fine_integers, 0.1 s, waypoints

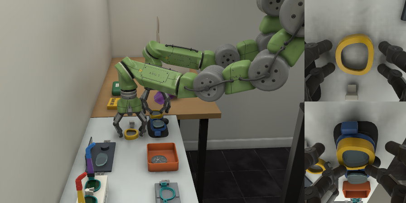R 514 -67 58, -11 42 -90, -96 -27 -1, 82, tips 18 -49 147, 18 49 147, -18 22 146, -18 -21 146. L 589 58 21, 0 0 -100, 96 27 0, 63, tips 18 39 147, 18 -39 147, -18 -38 146, -18 42 147. Base. Camera 308 971 568, 19 -89 -40, -98 -20 -2
51365,-6658,5766,-22490,17052,5050,8186,1842,-4896,14682,1842,4890,14660,-1842,2151,14598,-1842,-2128,14621,58932,5845,2065,-18907,-25070,64,6264,1836,3919,14705,1842,-3945,14680,-1842,-3797,14638,-1842,4249,14659,0,0,0

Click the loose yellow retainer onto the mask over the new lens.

51092,-6665,4979,-22539,17229,5020,8125,1842,-4903,14678,1842,4881,14658,-1842,2257,14675,-1842,-2040,14592,59040,5771,1822,-18932,-25099,58,6211,1836,3933,14706,1842,-3968,14602,-1842,-3807,14631,-1842,4272,14709,34,58,2
